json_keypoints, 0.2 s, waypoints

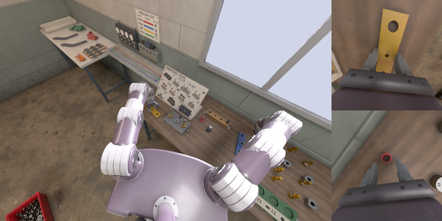R 484 -597 65, 15 -44 -88, -94 -34 1, 51. L 559 259 14, 0 0 -100, -83 55 0, 48. Base. Camera 13 13 895, 53 12 -84, 21 -98 0
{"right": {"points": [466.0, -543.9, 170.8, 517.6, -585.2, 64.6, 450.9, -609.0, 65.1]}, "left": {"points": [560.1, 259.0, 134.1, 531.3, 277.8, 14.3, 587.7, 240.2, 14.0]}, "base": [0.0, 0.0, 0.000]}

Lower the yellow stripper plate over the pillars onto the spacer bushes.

{"right": {"points": [466.3, -544.7, 170.3, 518.0, -586.0, 64.1, 451.2, -609.8, 64.6]}, "left": {"points": [533.1, 242.7, 174.1, 511.7, 260.2, 54.3, 552.8, 225.6, 54.0]}, "base": [0.1, 0.0, 0.000]}
